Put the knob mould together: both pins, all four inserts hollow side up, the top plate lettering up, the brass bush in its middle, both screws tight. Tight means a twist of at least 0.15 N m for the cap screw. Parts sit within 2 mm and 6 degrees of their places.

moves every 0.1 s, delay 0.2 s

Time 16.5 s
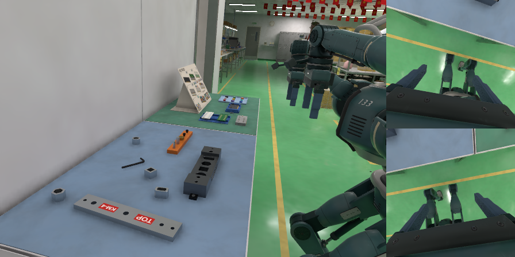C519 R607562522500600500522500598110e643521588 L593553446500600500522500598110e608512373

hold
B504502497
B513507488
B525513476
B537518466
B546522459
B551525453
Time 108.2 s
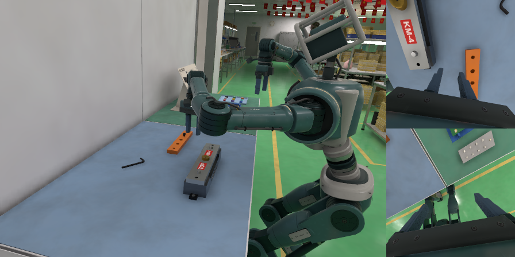C519 R587562571500600500551500586110e643524619 L506595506500600500413500549034e518556434

L484501550500464501500
L489501535501469501500
L492505522501477501500
L493515518501488501500
L494522516
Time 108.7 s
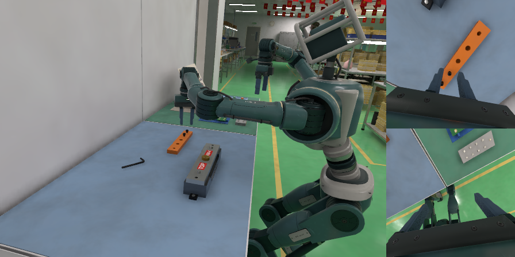C519 R587562571500600500551500586110e643524619 L499595534501600499401501484034e517554462

L497521508
L499516502
L499508500
L500503500
hold
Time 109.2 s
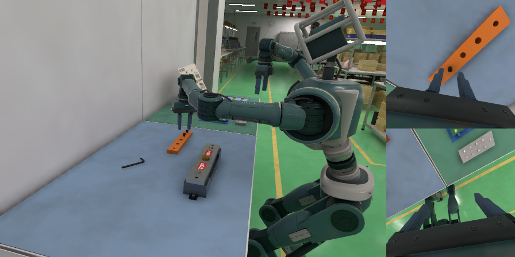C519 R587562571500600500551500586110e643524619 L497604540500600500404500473034e518558468

hold
hold
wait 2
L500503500
L500507500
L501509500500501500500
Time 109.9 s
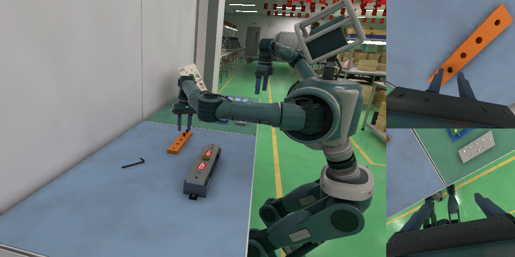C519 R587562571500600500551500586110e643524620 L497605540500600500404500473034e518559468

L501509501
L501507501
L500505500500500500466
L500503500
L500502500
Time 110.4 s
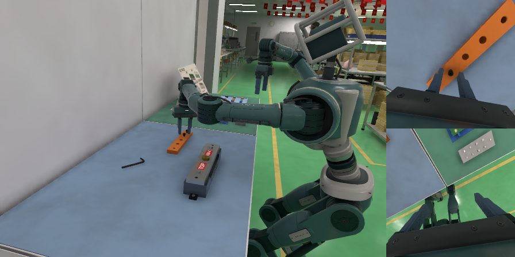C519 R587562571500600500551500586110e643524620 L498609541500600500403500474034e518561468

hold
hold
hold
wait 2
L500488500
L501476499
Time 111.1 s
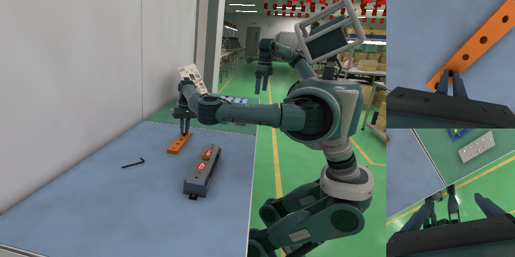C519 R587562571500600500551500586110e643524620 L498610541500600500403500474011e518561468

L503470497
L504470494
L507473488
L511478484499499500500
L511484484500492500500
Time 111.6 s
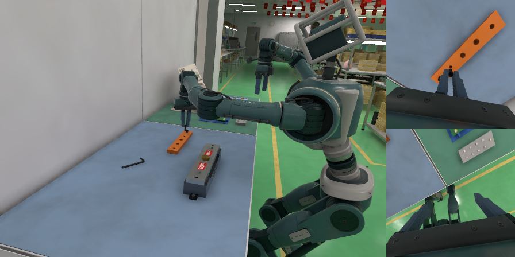C519 R587562571500600500551500586110e643524620 L499598539500600500403500474011e518556467

L511490485500482500500
L510495484500469500500
L511497483500459500500e500493479
L515498477500454500500e501486473
L519498471500452500500
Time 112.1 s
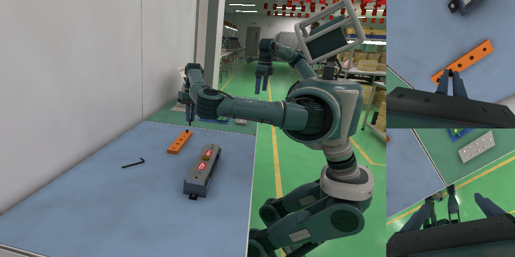C519 R587562571500600500551500586110e643524620 L504590530499600500414499449011e517553457

L522500466501451500500
L524501463500451499500
L525500463500451499500
L525499463500451500500
L523499465500453500500
